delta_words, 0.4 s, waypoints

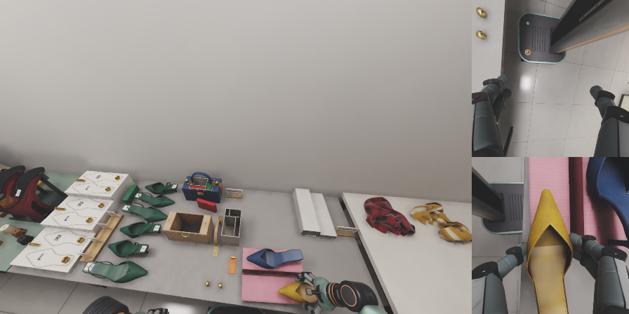R 267 823 92, -37 92 15, 3 -15 99, 56, tips 0 -39 145, 12 33 146, -12 34 146. L -241 718 -42, 20 96 -21, 0 -21 -98, 120, tips 0 69 146, 12 -68 146, -12 -68 147. Base. Head 0 43. Camera 925, 0 68 73, 100 0 0

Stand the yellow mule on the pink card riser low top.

R left 97 down 14 away 7 tipaway 0 close 15t500524495i500481496m500482496 L right 0 close 1t500500500i500500500m500500500 B500500500 E499500
